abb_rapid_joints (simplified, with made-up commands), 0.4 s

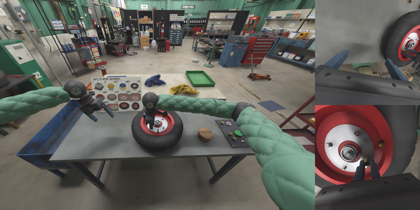R joints 69 30 -80 120 -106 98 5, 593 18 886, 0 0 -100, -99 13 0, 16. L joints 74 72 -76 126 -83 76 48, 603 303 968, 0 -34 -94, -6 -94 34, 110. Torso joints 657. Base. Camera 148 1 1427, 77 -4 -63, -5 -100 0
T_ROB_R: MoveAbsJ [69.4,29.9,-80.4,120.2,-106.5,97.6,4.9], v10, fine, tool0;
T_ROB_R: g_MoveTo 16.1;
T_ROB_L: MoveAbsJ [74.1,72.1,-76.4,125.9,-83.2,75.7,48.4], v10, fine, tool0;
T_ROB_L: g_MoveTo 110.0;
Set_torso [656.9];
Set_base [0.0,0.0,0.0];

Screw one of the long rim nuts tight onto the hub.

T_ROB_R: MoveAbsJ [64.6,29.3,-75.4,120.3,-109.1,101.9,57.2], v50, fine, tool0;
T_ROB_R: g_MoveTo 0.3;
T_ROB_L: MoveAbsJ [74.1,72.2,-76.4,126.0,-83.2,75.7,48.5], v10, fine, tool0;
